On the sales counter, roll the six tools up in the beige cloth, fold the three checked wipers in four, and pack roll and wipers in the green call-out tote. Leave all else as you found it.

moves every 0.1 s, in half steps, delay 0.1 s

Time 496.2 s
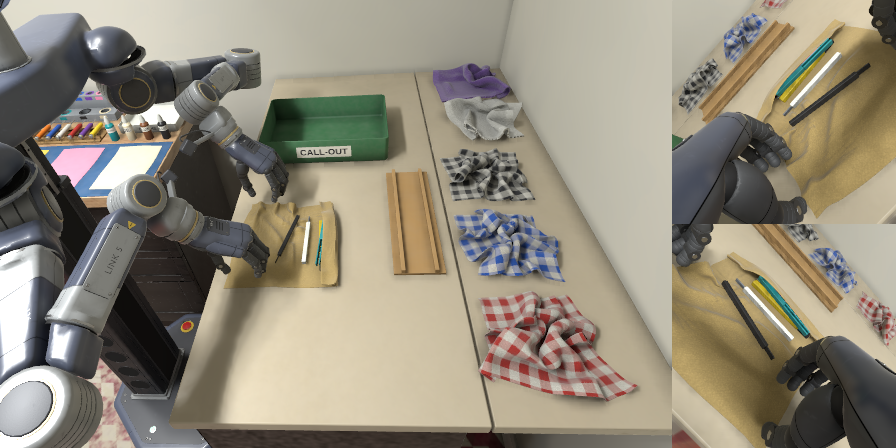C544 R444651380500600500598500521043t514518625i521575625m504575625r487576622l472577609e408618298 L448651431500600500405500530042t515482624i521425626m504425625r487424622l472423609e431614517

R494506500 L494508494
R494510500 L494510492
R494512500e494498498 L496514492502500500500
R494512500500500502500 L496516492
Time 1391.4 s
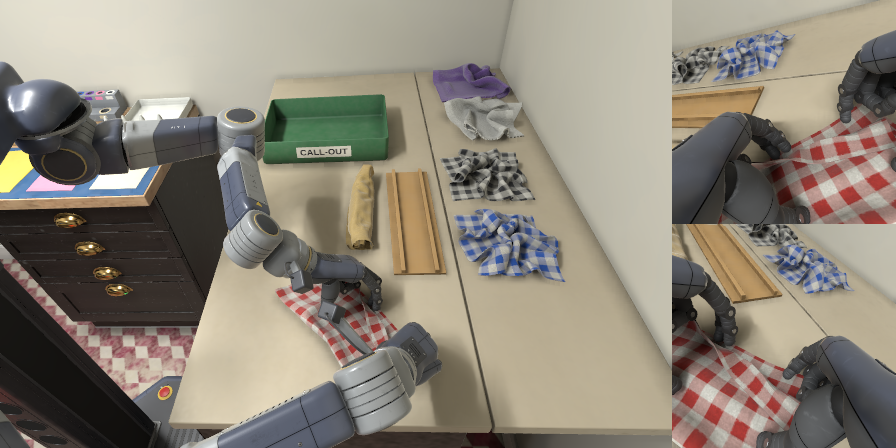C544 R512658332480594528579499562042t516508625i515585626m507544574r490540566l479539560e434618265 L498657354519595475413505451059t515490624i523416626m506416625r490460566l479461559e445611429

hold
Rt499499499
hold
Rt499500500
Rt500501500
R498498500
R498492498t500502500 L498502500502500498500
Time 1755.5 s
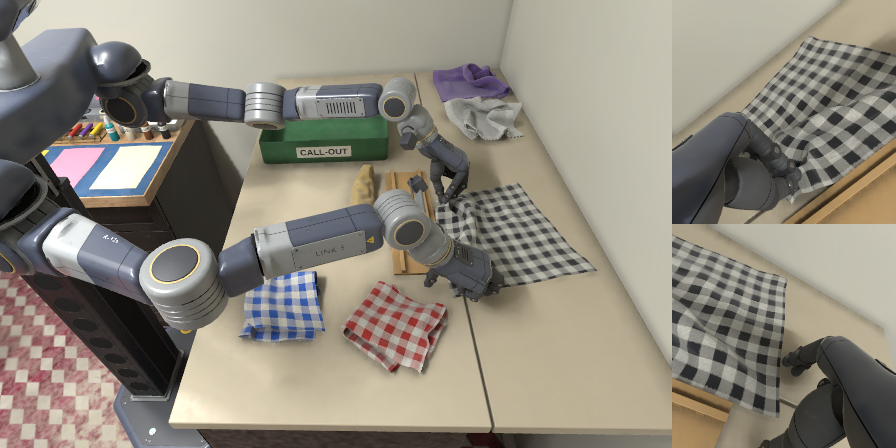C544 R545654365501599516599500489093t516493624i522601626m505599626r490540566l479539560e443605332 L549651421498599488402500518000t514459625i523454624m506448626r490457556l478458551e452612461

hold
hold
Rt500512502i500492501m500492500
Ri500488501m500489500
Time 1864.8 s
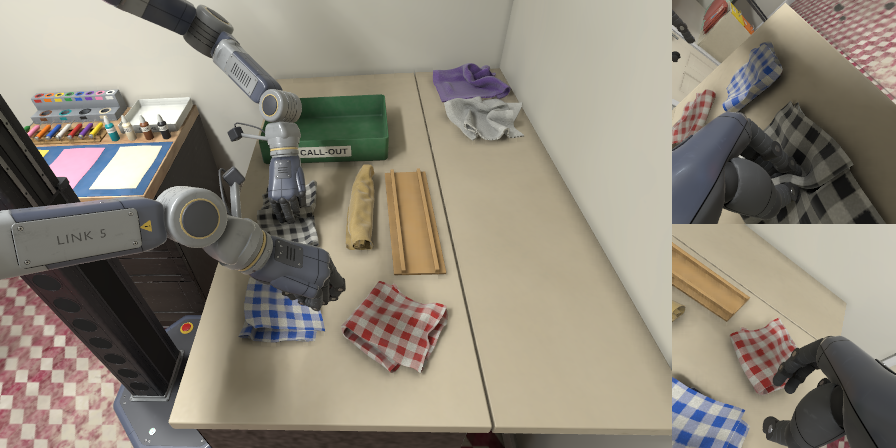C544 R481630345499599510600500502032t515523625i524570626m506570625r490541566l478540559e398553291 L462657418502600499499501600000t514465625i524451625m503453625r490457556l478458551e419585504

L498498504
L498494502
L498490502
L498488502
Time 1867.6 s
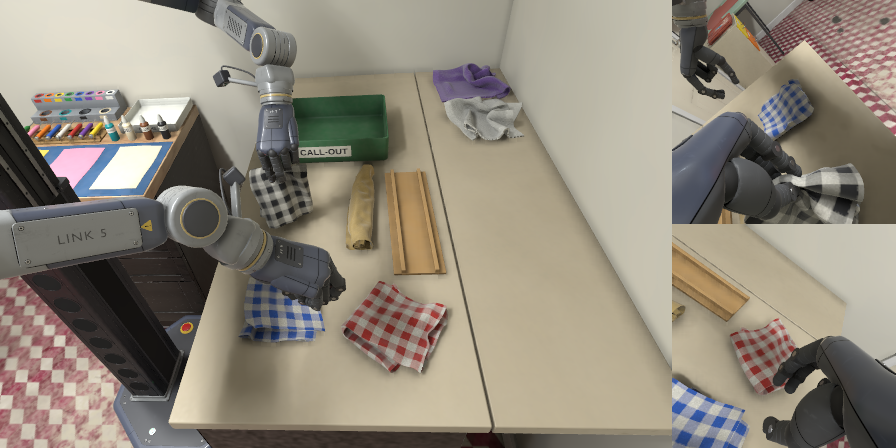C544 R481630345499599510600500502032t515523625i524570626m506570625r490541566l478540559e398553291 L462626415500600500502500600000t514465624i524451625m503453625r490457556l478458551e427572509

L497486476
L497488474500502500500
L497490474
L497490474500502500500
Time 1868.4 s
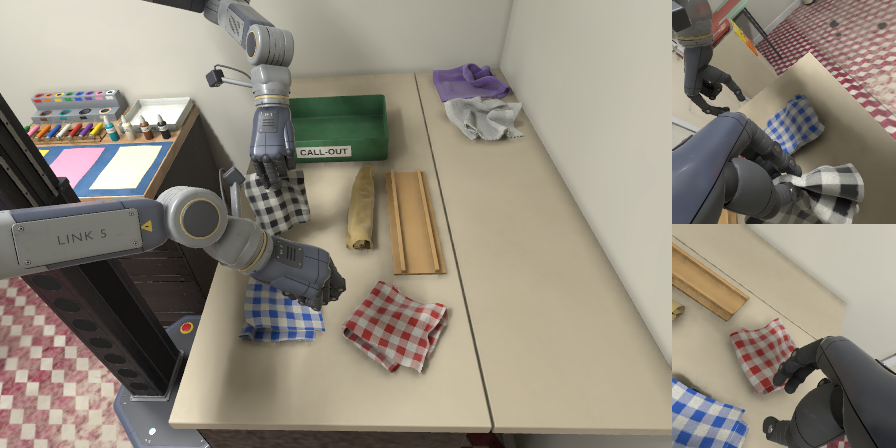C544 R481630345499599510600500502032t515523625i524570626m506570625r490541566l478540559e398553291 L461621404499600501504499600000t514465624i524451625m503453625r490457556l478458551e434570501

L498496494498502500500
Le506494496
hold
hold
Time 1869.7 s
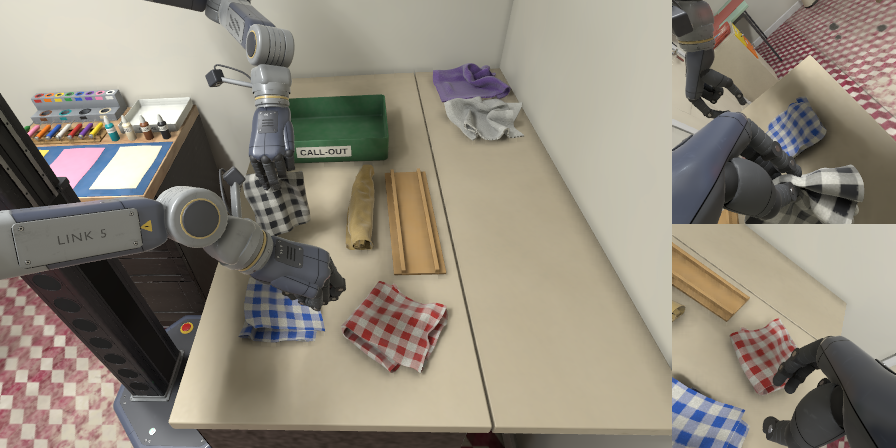C544 R481630345499599510600500502032t515523625i524570626m506570625r490541566l478540559e398553291 L461621403499600500505500600000t514465624i524451625m503453625r490457556l478458551e435569500

hold
hold
hold
hold
hold
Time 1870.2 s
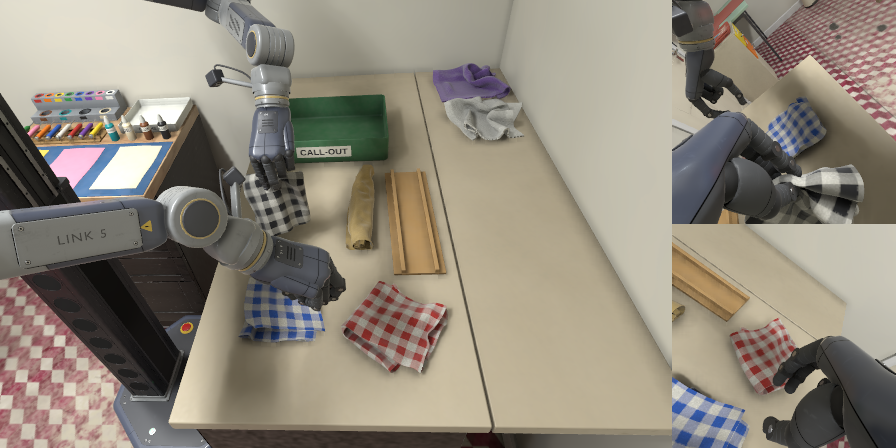C544 R481630345499599510600500502032t515523625i524570626m506570625r490541566l478540559e398553291 L461621403499600500505500600000t514465624i524451625m503453625r490457556l478458551e435569500

hold
L498500506
L498500512502500500500
L497498518
L497498526
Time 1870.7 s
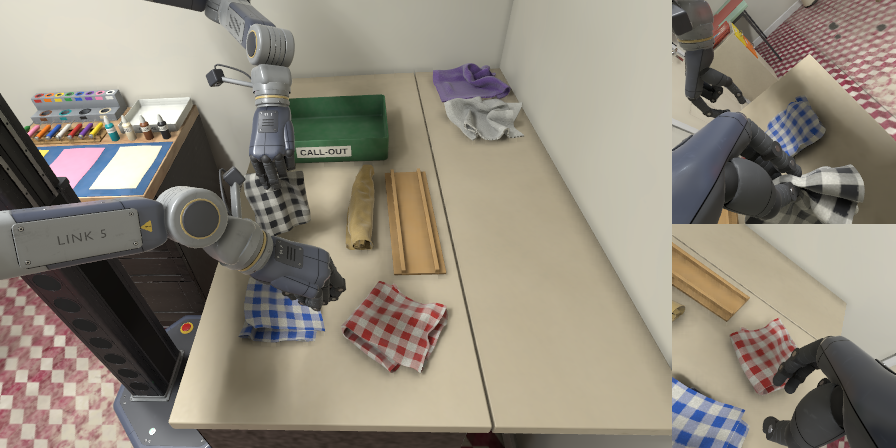C544 R481630345499599510600500502032t515523625i524570626m506570625r490541566l478540559e398553291 L461621404499600501505499600000t514465624i524451625m503453625r490457556l478458551e435569501

L499498532502500498500
L499498536
L497498536502500500500
L497500536
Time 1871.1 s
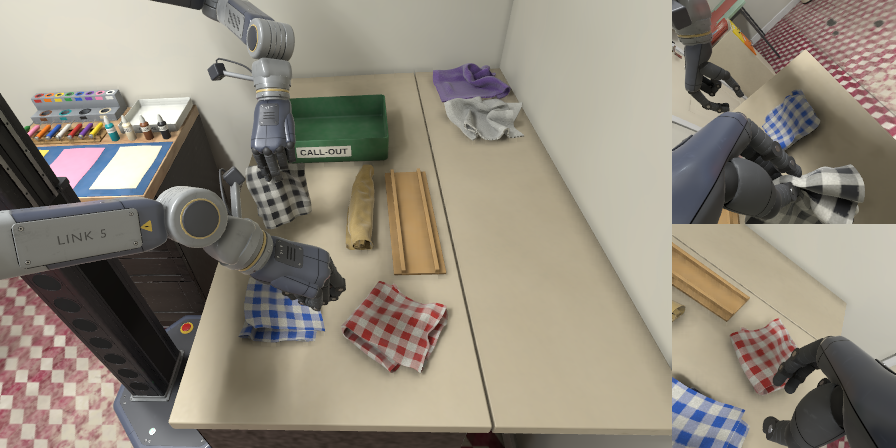C544 R481630345499599510600500502032t515523625i524570626m506570625r490541566l478540559e398553291 L461621410500600502505498600000t514465624i524451625m503453625r490457556l478458551e432569505

L499500536502500500500
L499498536e487492522
L499498536502500500500
L499498538
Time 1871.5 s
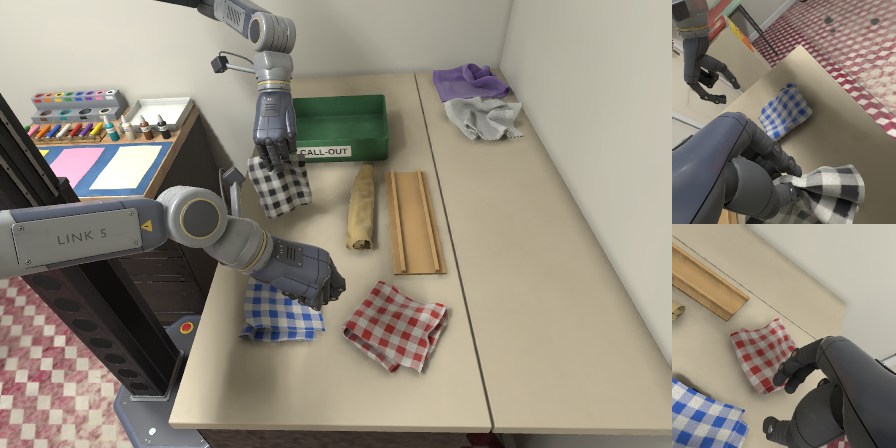C544 R481630345499599510600500502032t515523625i524570626m506570625r490541566l478540559e398553291 L461621419500600503505497600000t514465624i524451625m503453625r490457556l478458551e427568511

L499500538502500500500
L499500536504500500500
L497498534
L499498536
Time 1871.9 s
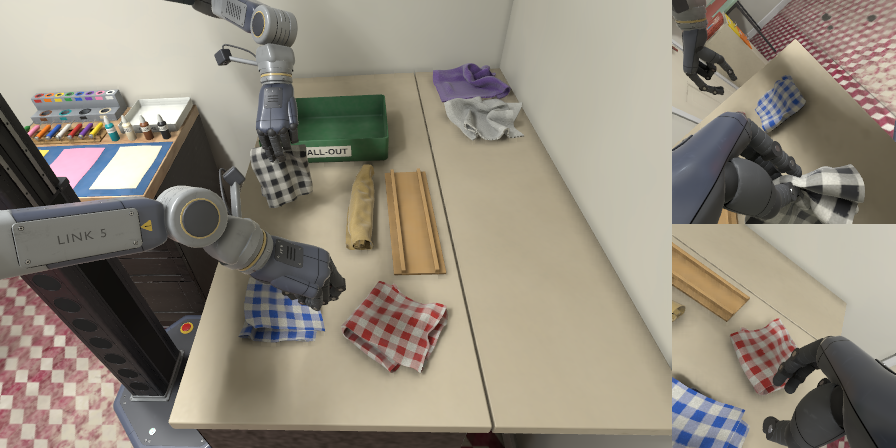C544 R481630345499599510600500502032t515523625i524570626m506570625r490541566l478540559e398553291 L462621426500600505505495600000t514465624i524451625m503453625r490457556l478458551e424568515

L499500536502500500500
L499498536e485490517
L499498536502500498500
L499500536
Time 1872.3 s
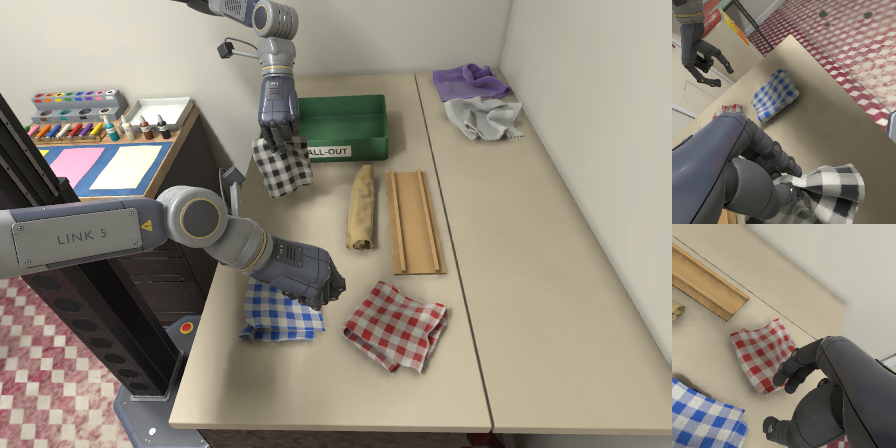C544 R481630345499599510600500502032t515523625i524570626m506570625r490541566l478540559e398553291 L462621435500600506505494600000t514465624i524451625m503453625r490457556l478458551e419567520

L497500532502500500500
L497502526
L499506518504500500500
L500510512
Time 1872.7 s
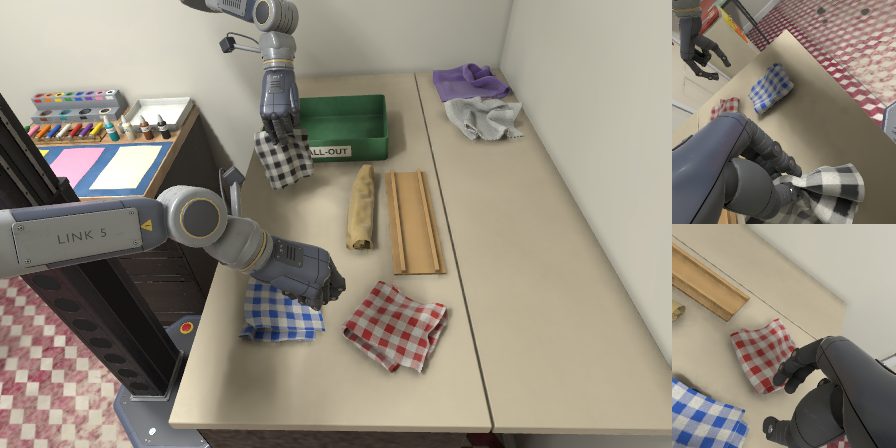C544 R481630346499599510600500502032t515523625i524570626m506570625r490541566l478540559e398553291 L462621442501600507505493600000t514465624i524451625m503453625r490457556l478458551e415567522

L498514504
L498516500502500500500
L498516498504500498500
L496516496
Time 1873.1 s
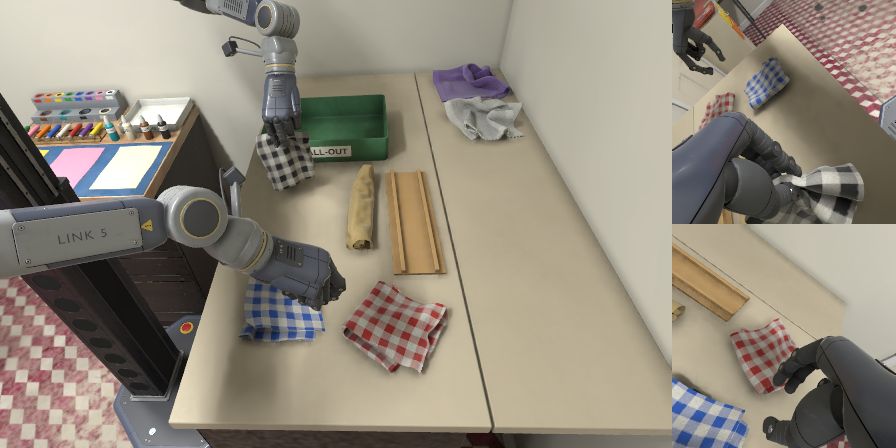C544 R481630345499599510600500502032t515523625i524570626m506570625r490541566l478540559e398553291 L462624442500600509505491599000t514465624i524451625m503453625r490457556l478458551e415568522

L496516494502500500500
L498514492502500500500e512498492
L498514490504500500500
L498514488504500498500
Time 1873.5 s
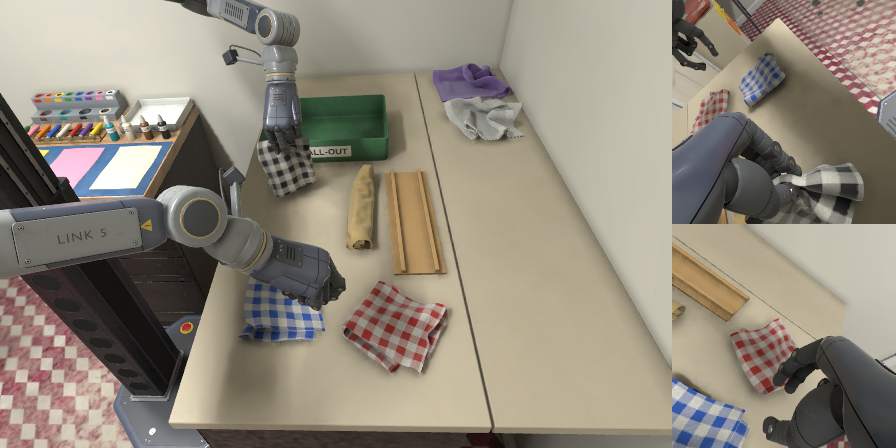C544 R481630345499599510600500502032t515523625i524570626m506570625r490541566l478540559e398553291 L462628441501599511505489599000t514465624i524451625m503453625r490457556l478458551e417568520

L499512484504500498500
L497510482504498500500
L497512482504500500500
L497512482504500498500
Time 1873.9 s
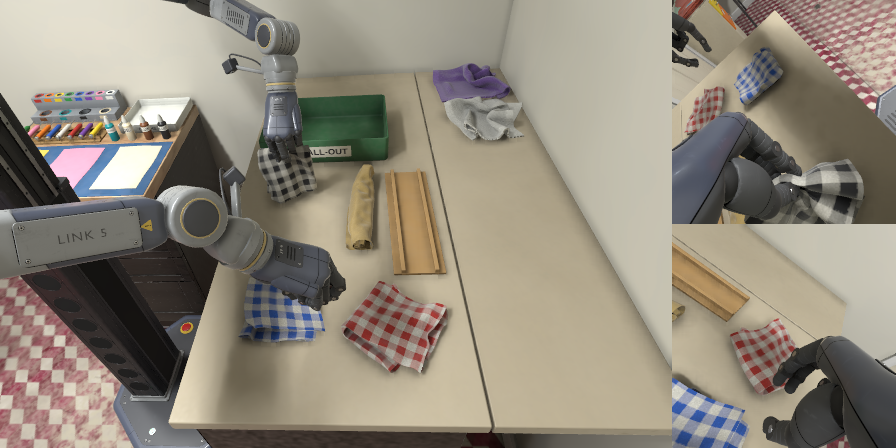C544 R481630345499599510600500502032t515523625i524570626m506570625r490541566l478540559e398553291 L462631438501599514504486599000t514465624i524451625m503453625r490457556l478458551e420569518

L499512482504500498500
L499512482504500500500
L499514482506500500500
L497514482506500498500
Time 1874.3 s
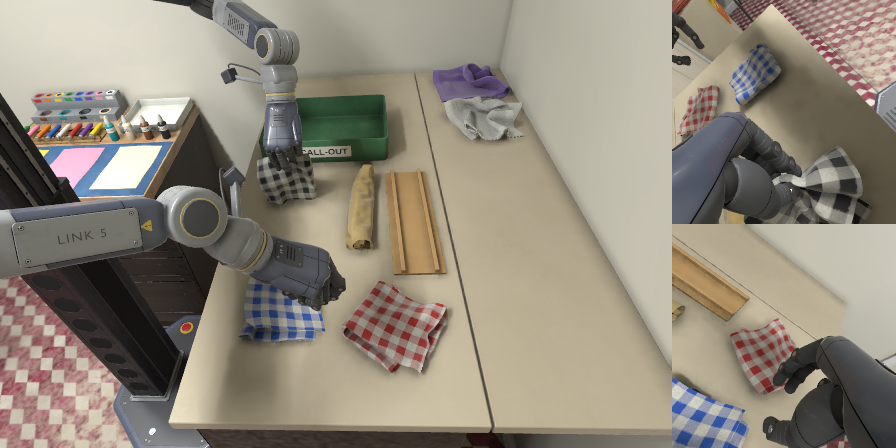C544 R481630345499599510600500502032t515523625i524570626m506570625r490541566l478540559e398553291 L462634434501598518505482598000t514465624i524451625m503453625r490457556l478458551e423569514

L497512480506500498500
L499512480
L499514482504500500500
L499514482506500498500
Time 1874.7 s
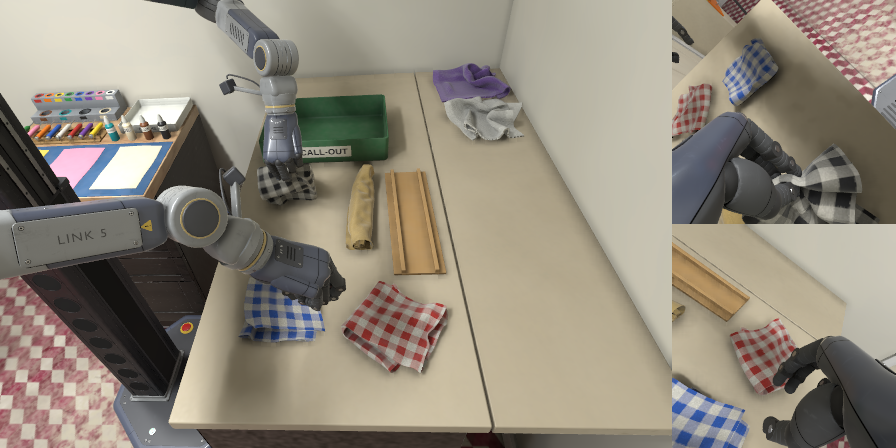C544 R481630345499599510600500502032t515523625i524570626m506570625r490541566l478540559e398553291 L462637429501598522504478597000t514465624i524451625m503453625r490457556l478458551e427570510

L499514482506500498500e523496475
L499514482506500500500
L499514482506500500500
L499514482506500498500
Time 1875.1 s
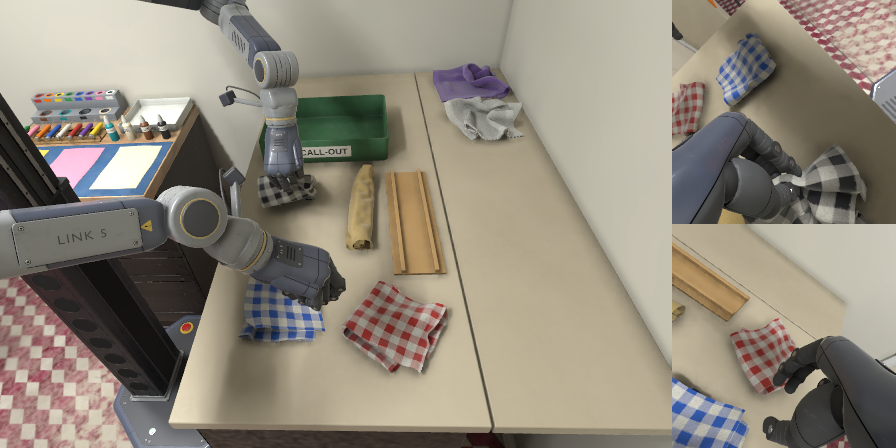C544 R481630345499599510600500502032t515523625i524570626m506570625r490541566l478540559e398553291 L462641425501596527504473596000t514465624i524451625m503453625r490457556l478458551e433570503

L499514482504500498500
L499514482504500500500
L499512482506500500500
L499512484506500498500
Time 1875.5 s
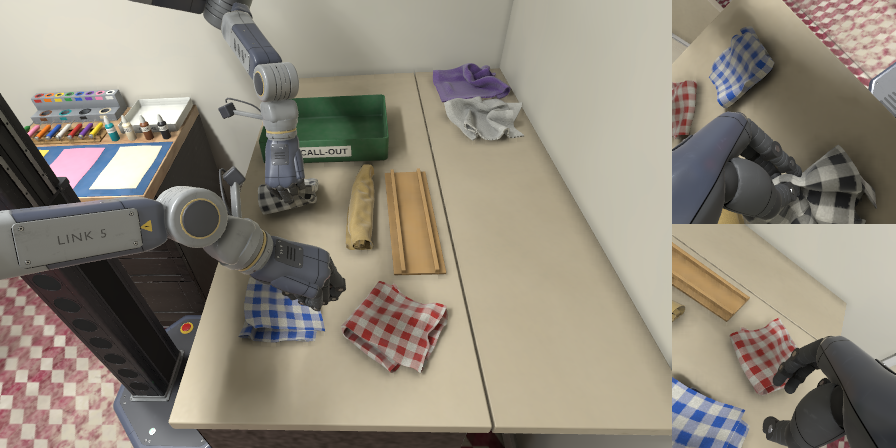C544 R481630345499599510600500502032t515523625i524570626m506570625r490541566l478540559e398553291 L463644421502595531504469595000t514465624i524451625m503453625r490457556l478458551e435571499

L497512484504500498500
L497512484504500500500
L499510484506500500500
L499510486506500498500
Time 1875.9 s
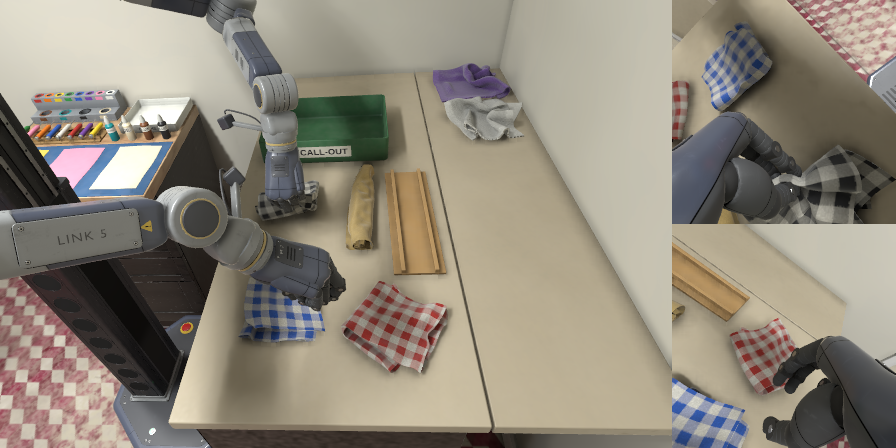C544 R481630345499599510600500502032t515523625i524570626m506570625r490541566l478540559e398553291 L463647417502594535504465593000t514465624i524451625m503453625r490457556l478458551e438571492

L499510486504500498500
L499512486504500500500
L499510486504500500500
L498508488504500498500
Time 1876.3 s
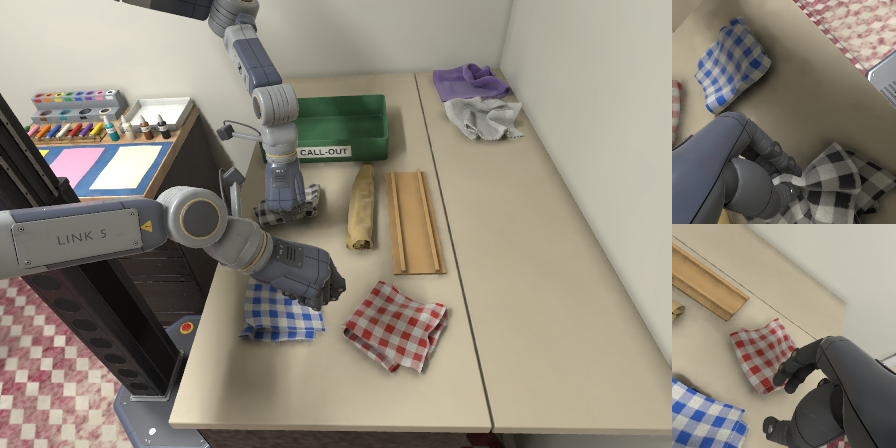C544 R481630345499599510600500502032t515523625i524570626m506570625r490541566l478540559e398553291 L463650414502592539504461592000t514465624i524451625m503453625r490457556l478458551e440572488

L498504492
L498502498502500500500
hold
hold
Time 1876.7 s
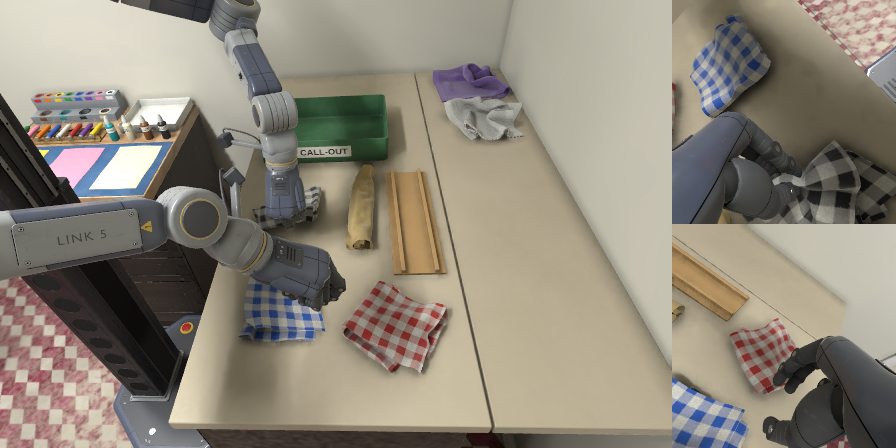C544 R481630345499599510600500502032t515523625i524570626m506570625r490541566l478540559e398553291 L463651412502591541504459591000t514465624i524451625m503453625r490457556l478458551e441572484

hold
hold
L498500498
L498502496e506494492
L498502494
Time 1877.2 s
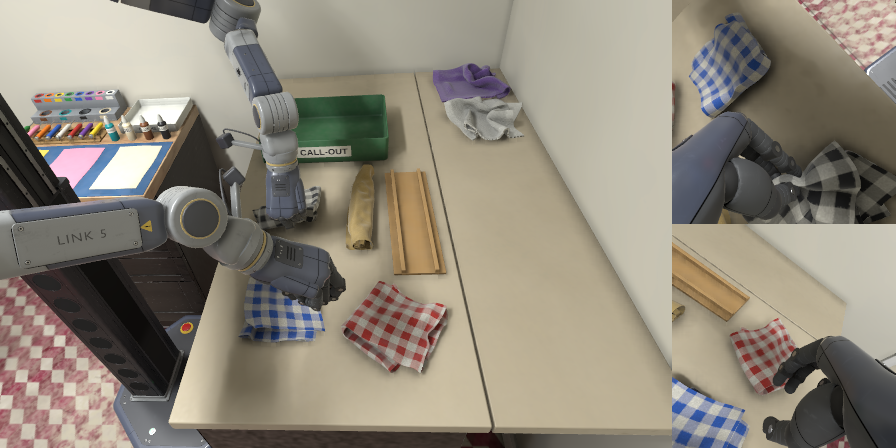C544 R481630345499599510600500502032t515523625i524570626m506570625r490541566l478540559e398553291 L463651411502591541504459591000t514465624i524451625m503453625r490457556l478458551e441572484

L500504494502500500500
L498506492
L498504492
L498504492
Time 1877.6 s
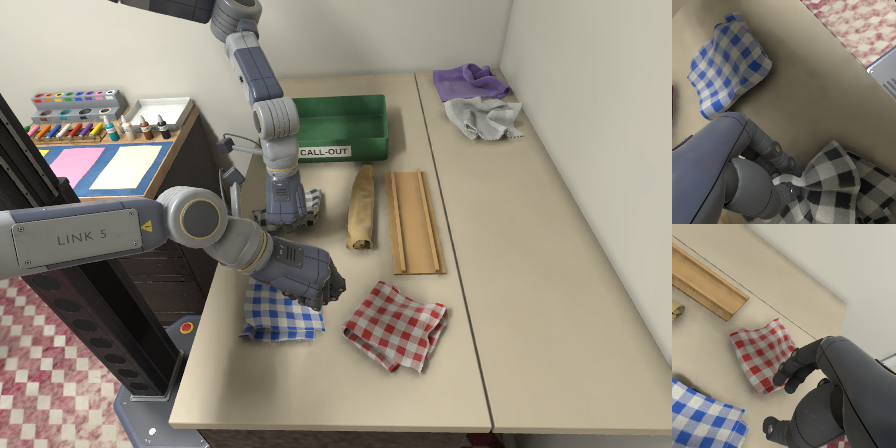C544 R481630345499599510600500502032t515523625i524570626m506570625r490541566l478540559e398553291 L463652409502591542504458591000t514465624i524451625m503453625r490457556l478458551e442571481

L498504492
L498504492502500498500
L500504492
L500504492
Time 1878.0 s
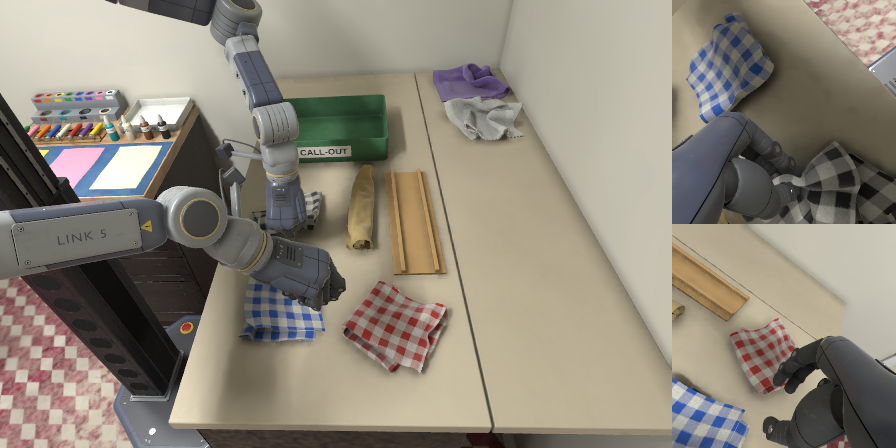C544 R481630345499599510600500502032t515523625i524570626m506570625r490541566l478540559e398553291 L463654407502590543504457590000t514465624i524451625m503453625r490457556l478458551e442572479

R498498502 L498504492500500500500
L498502494
L498500496
L498500500
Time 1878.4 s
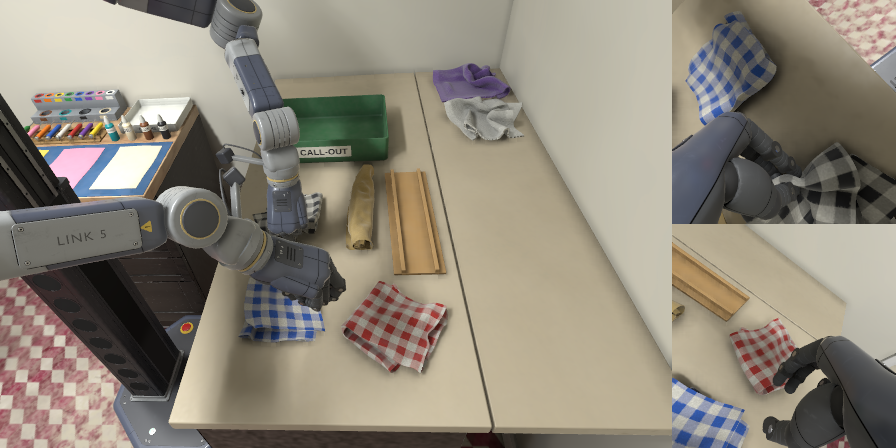C544 R481630345499599510600500502032t515523625i524570626m506570625r490541566l478540559e398553291 L464654405502590543504457590000t514465624i524451625m503453625r490457556l478458551e443572476

hold
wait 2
Lt502484495i498504498m503507496r500500501
L498498500498500500500t501497498i500490501m504493499r500501504l500500502
L498496500496500502500t501512500i501479501m503477500r500502509l501503505
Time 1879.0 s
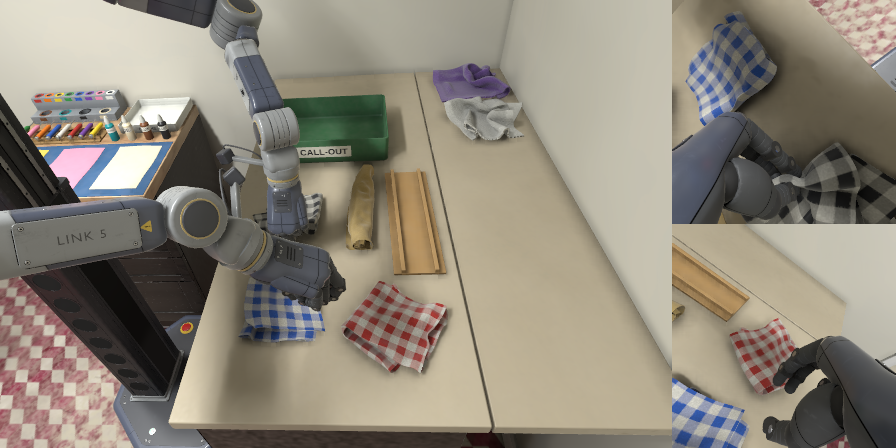C544 R481630345499599510600500502032t515523625i524570626m506570625r490541566l478540559e398553291 L464655405502590543504457590000t515465624i524451625m503453625r490457556l478458551e443572476

L498496502496500502500t500519500i500475500m500473500r500501506l501502504
L498498502496500500500t499520501i499480499m499476500l500501503
L498498500496500500500t500511500i499490499m500489500r500500502l500500502
L498496500496500500500t500503500m500497500r500501503
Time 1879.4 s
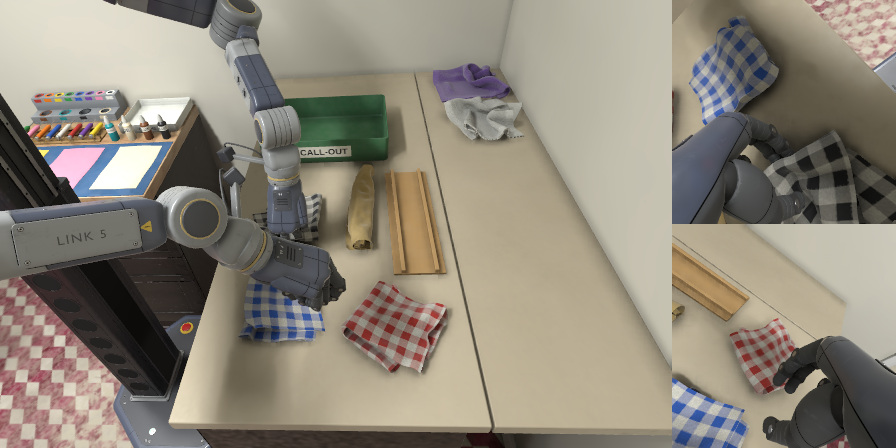C544 R481630345499599510600500502032t515523625i524570626m506570625r490541566l478540559e398553291 L464654404502591540504460591042t515481624i524425625m506424625r490459563l478460556e442573477

L498496502496500500500l500500502
L498498502496500500500
L498498502496500500500l500500502
L498496502496500500500
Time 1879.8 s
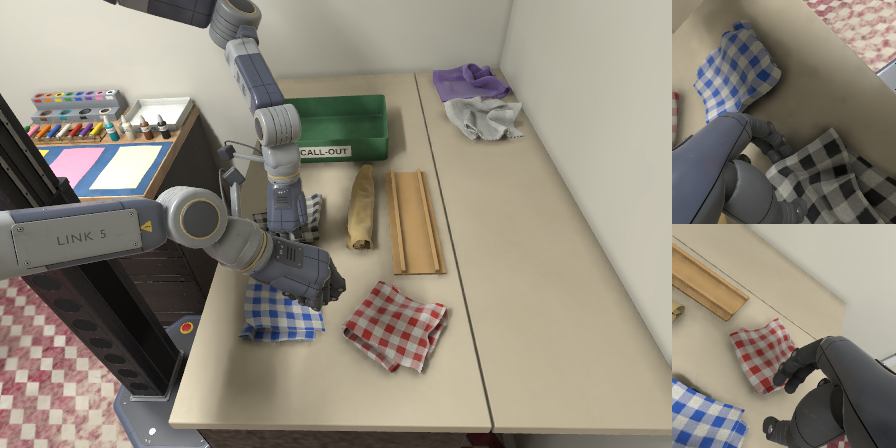C544 R481630345499599510600500502032t515523625i524570626m506570625r490541566l478540559e398553291 L464654404502592538504462592044t515483624i523424625m506423625r490460566l478460558e442573478

L498496500496500500500
L496498500496500500500
L496498502496500502500l501501501
L498498502496500502500
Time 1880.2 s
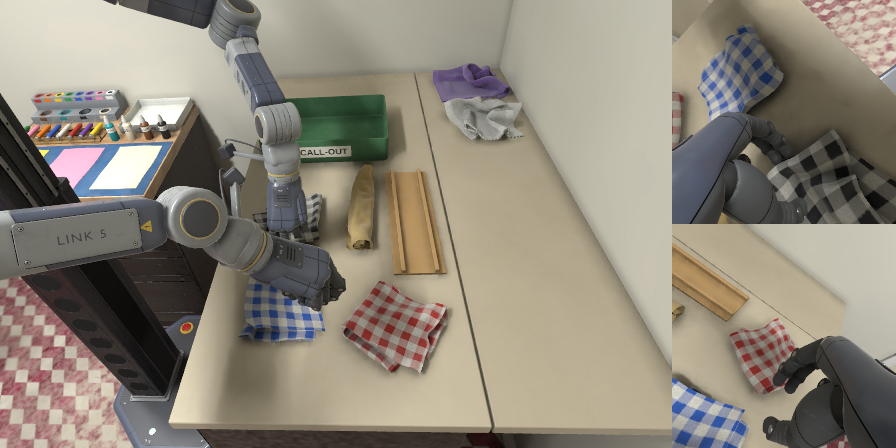C544 R481630345499599510600500502032t515523625i524570626m506570625r490541566l478540559e398553291 L464653404502594535505465594044t515483624i523424625m506423625r490460566l478460559e441574480

L500496500496500500500
L498496500496500500500
L498498502496500500500
hold
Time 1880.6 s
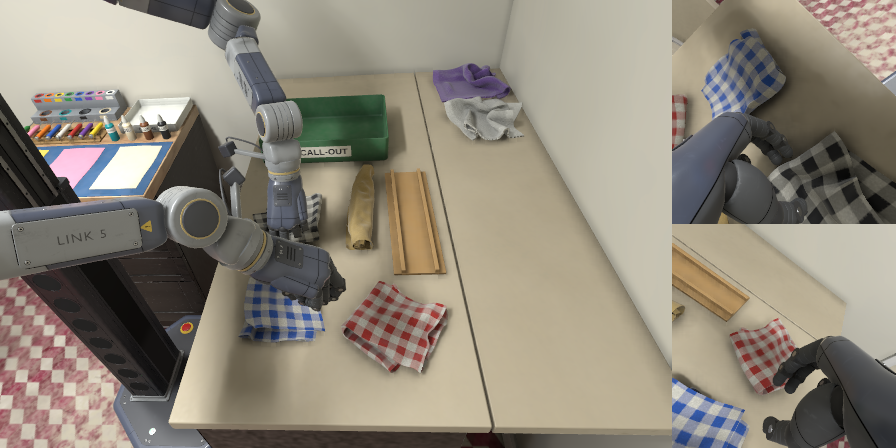C544 R481630345499599510600500502032t515523625i524570626m506570625r490541566l478540559e398553291 L464653403501595532505468595044t515483624i523424625m506423625r490460566l479461560e440575481

hold
hold
L498496502t500497500i500501500m500501500
L498492502498500500500t500492499i500503500m500504499r500500499l500499498
L498488502496498500500t500497500i500501500m500502500r500499500l500500499
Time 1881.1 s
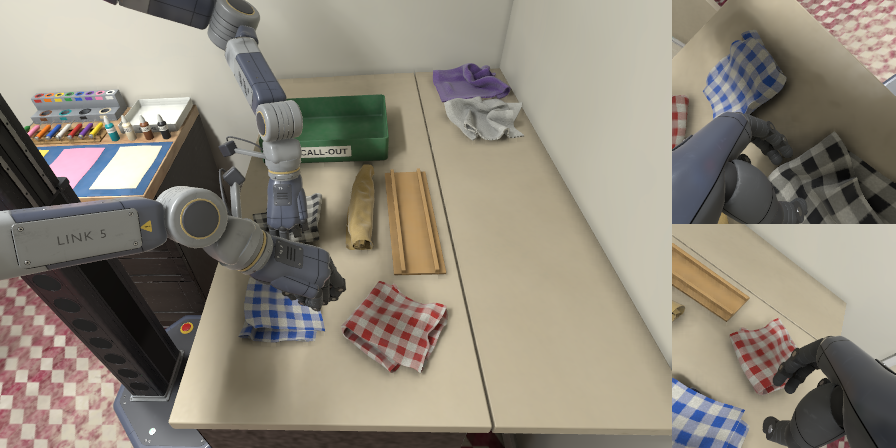C544 R481630345499599510600500502032t515523625i524570626m506570625r490541566l478540559e398553291 L464653403501595531505469595043t515481624i523424625m506424625r490460566l479461560e440575481

L498484504494498500500t500492499i500504500m500505499r500500498l500500499
L498480504494498500500t500502500i500501500m500501500r500500501l500500501
L498478504494496500500
L498478504494494500500r500500501e499492516
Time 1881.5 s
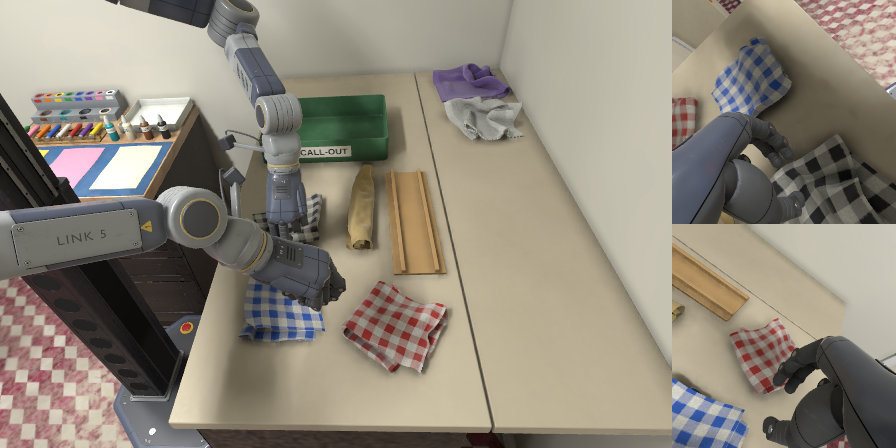C544 R481630345499599510600500502032t515523625i524570626m506570625r490541566l478540559e398553291 L464649403501596527503473596034t515476624i523427625m506428625r490460565l479461559e439575485

L502482506494490498500
L504486510494484498500
L505488514492478500500
L507490516492472498500
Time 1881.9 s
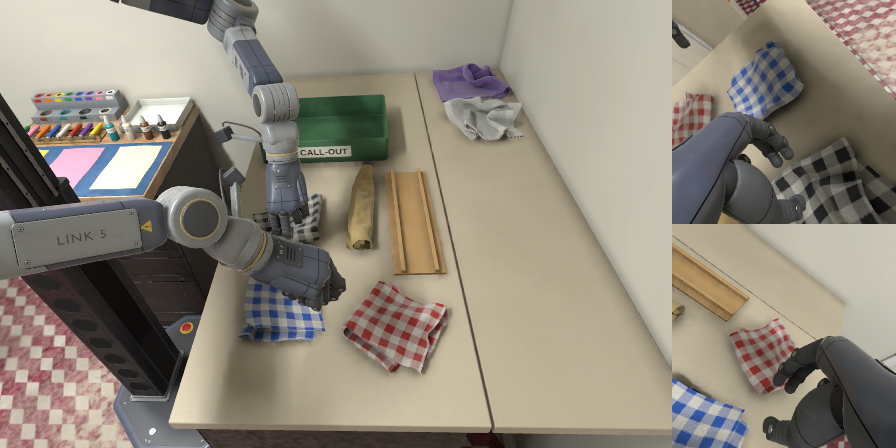C544 R481630345499599510600500502032t515523625i524570626m506570625r490541566l478540559e398553291 L464646404500597524495476597037t515479624i523427625m506427625r490460566l478461560e438574488

L509492516494468498500
L511494516494468498500
L511494518494468498500e485504521
L509494518494466498500
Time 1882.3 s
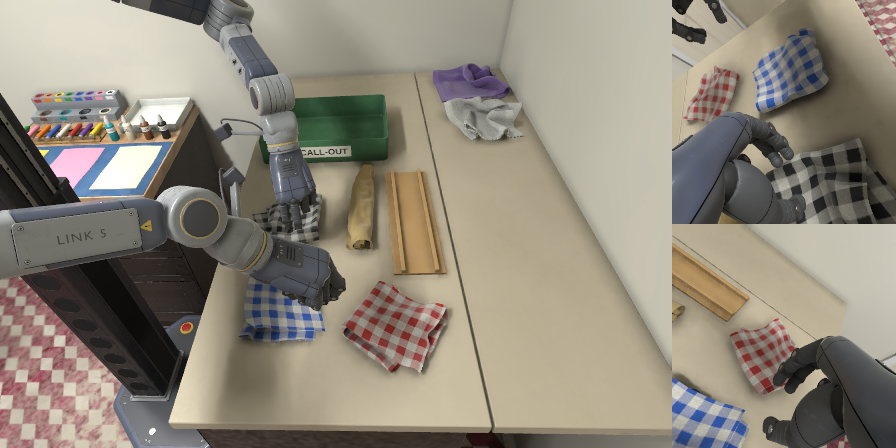C544 R481630345499599510600500502032t515523625i524570626m506570625r490541566l478540559e398553291 L467644407496598518472482594037t515479624i523427625m506427625r490460566l478461560e434576494

L509492518494466498500
L509492518494468498500
L511494518496468498500
L511496516496468498500
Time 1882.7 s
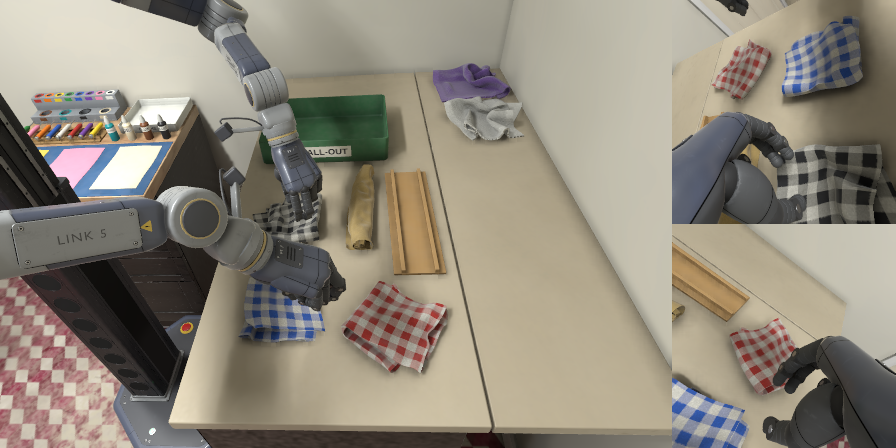C544 R481630345499599510600500502032t515523625i524570626m506570625r490541566l478540559e398553291 L470643411493599511446487583037t515479624i523427625m506427625r490460566l478461560e428579499

L509498514496468498500
L507498514496468496500
L507500514498468496500e484518499
L508502510498468496500e488516494
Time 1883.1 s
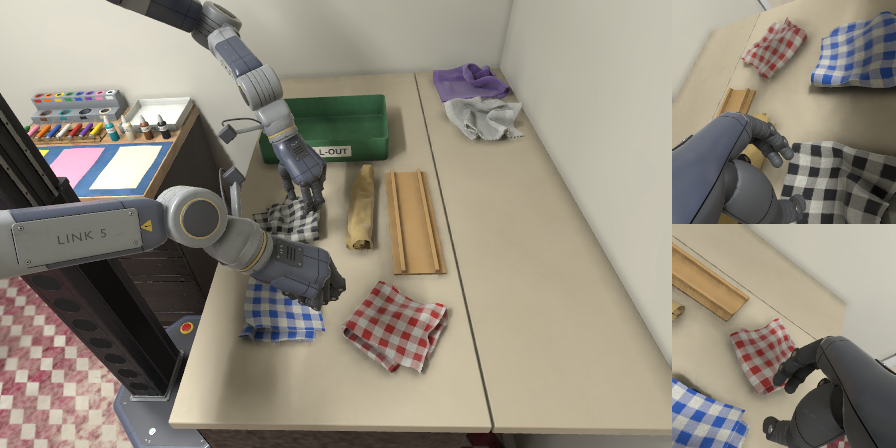C544 R481630345499599510600500502032t515523625i524570626m506570625r490541566l478540559e398553291 L472642414493600507427491567037t515479624i523427625m506427625r490460566l478461560e423584500

L508504510500466496500
L506506510500466498500
L506506510500468498500
L506504510500468496500
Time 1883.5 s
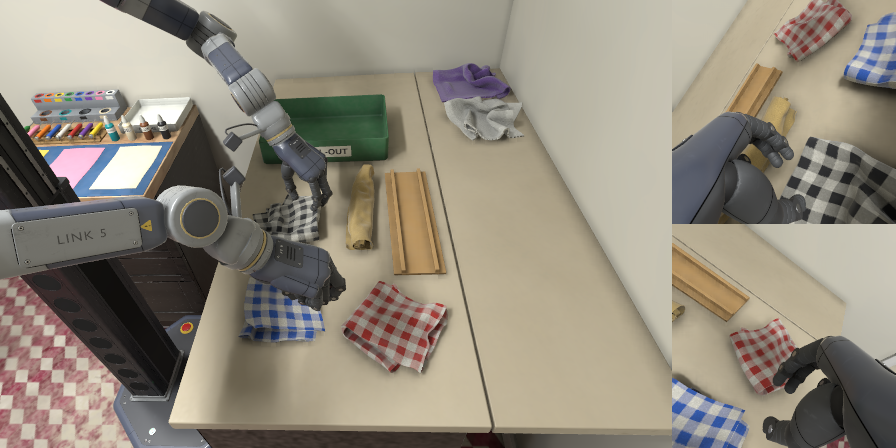C544 R481630345499599510600500502032t515523625i524570626m506570625r490541566l478540559e398553291 L474643416494600504413492549037t515479624i523427625m506427625r490460566l478461560e420588498

L506504510500468496500
L506504510500468496500
L508506510500468496500e495512482
L506504508500470498500e499508482
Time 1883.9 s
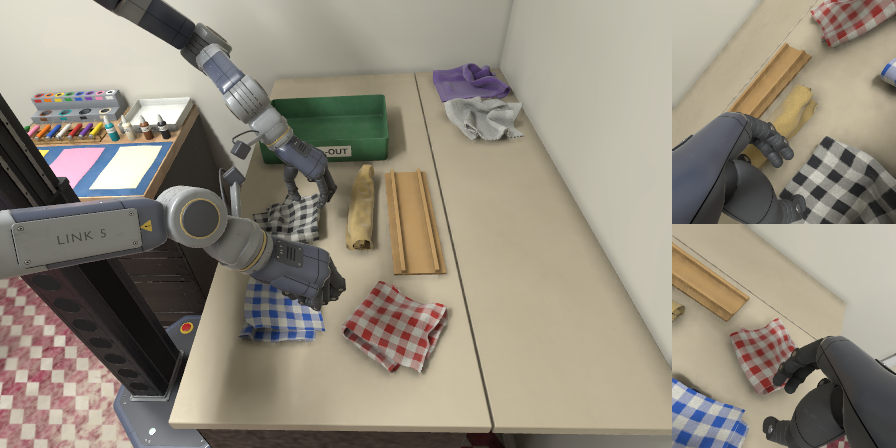C544 R481630345499599510600500502032t515523625i524570626m506570625r490541566l478540559e398553291 L476645418495600503404495526037t515479624i523427625m506427625r490460566l478461560e417593494

L504504508500476498500e499508484
L504502506500484498500
L502500504500490498500
L498500502500494498500
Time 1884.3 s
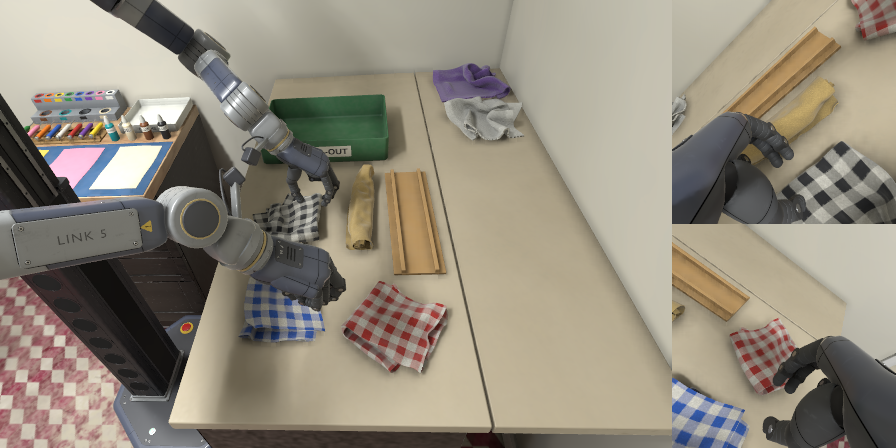C544 R481630345499599510600500502032t515523625i524570626m506570625r490541566l478540559e398553291 L478646419496600502400496507037t515479624i523427625m506427625r490460566l478461560e416595491

hold
hold
hold
L498502502
L498504502
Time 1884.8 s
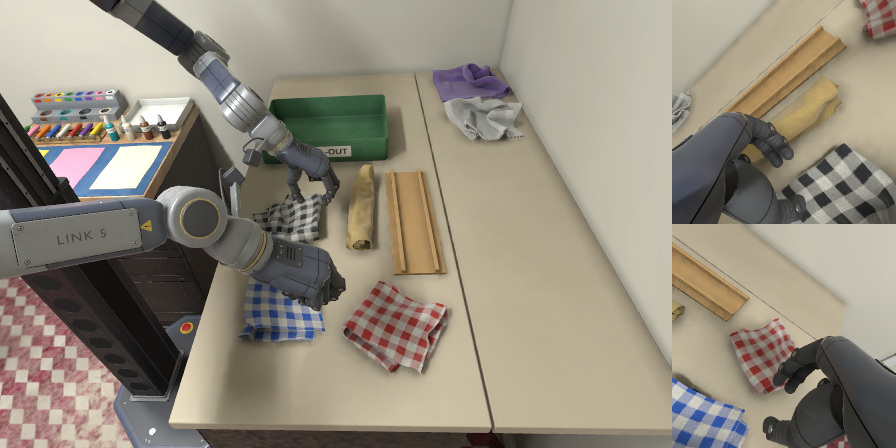C544 R481630345499599510600500502032t515523625i524570626m506570625r490541566l478540559e398553291 L478646419497600502400497505037t515479624i523427625m506427625r490460566l478461560e416595491

L496508500500498500500
L496512498
L494514498500498498500
L494516498498498498500
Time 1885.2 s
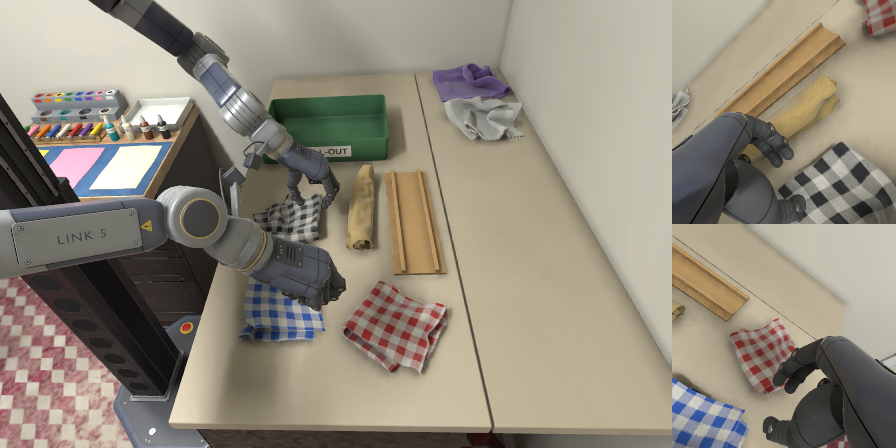C544 R481630345499599510600500502032t515523625i524570626m506570625r490541566l478540559e398553291 L478648419497600502400497504037t515479624i523427625m506427625r490460566l478461560e416596490

L496516498498498500500
L496514500500498500500
L496512500500498498500
L496510500
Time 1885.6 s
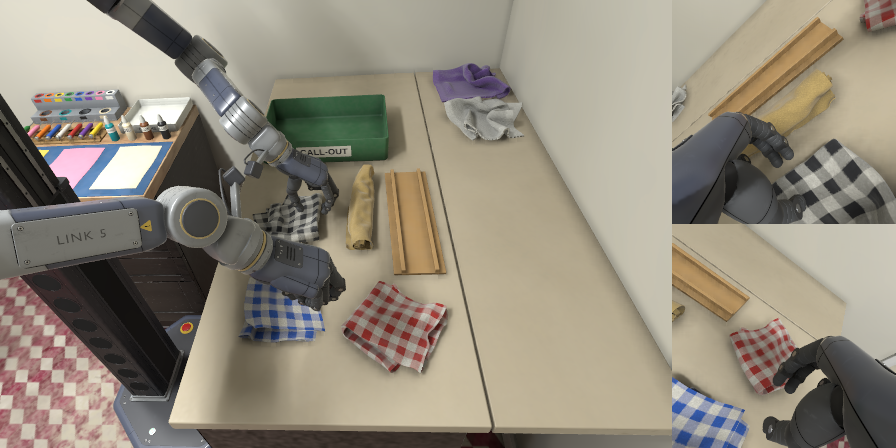C544 R481630345499599510600500502032t515523625i524570626m506570625r490541566l478540559e398553291 L477651418497600501400497502037t515479624i523427625m506427625r490460566l478461560e414597489

L498508500
L498508502
L498508502
L498508502
